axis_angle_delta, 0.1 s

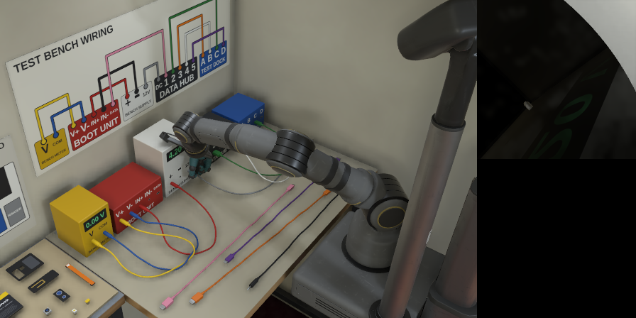R 567 73 34, 6 26 -96, 3 -97 -26, 4, tips 15 27 91, 15 52 92, 5 36 63. Base. Camera -228 942 995, 48 -64 -61, -79 -61 2

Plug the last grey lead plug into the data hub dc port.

position: -0.4 0.0 1.2; gripper: 0.4; thumb: 0.0 0.0 0.0; index: 0.0 0.0 -0.1; middle: 0.0 0.0 0.0
base: 0.0 0.0 0.0
